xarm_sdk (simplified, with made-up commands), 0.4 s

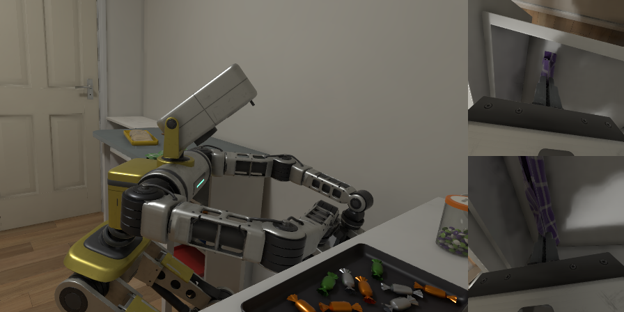R 420 45 610, -18 15 -97, 74 -62 -24, 3. L 542 188 610, -18 15 -97, 74 -62 -24, 3. Base. Camera 329 -821 1142, -15 96 -23, 98 17 7
right.set_servo_cartesian([420.4, 44.5, 610.4, -166.2, 0.1, 50.0])
right.set_gripper_position(24)
left.set_servo_cartesian([541.8, 187.7, 610.4, -166.2, 0.2, 50.0])
left.set_gripper_position(23)
base.move(0.0, 0.0, 0.0)

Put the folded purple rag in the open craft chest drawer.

right.set_servo_cartesian([424.8, 41.3, 606.5, -166.2, 0.1, 49.9])
right.set_gripper_position(40)
left.set_servo_cartesian([546.3, 183.6, 606.3, -165.9, -0.2, 49.5])
left.set_gripper_position(41)
base.move(-0.1, 0.0, 0.0)
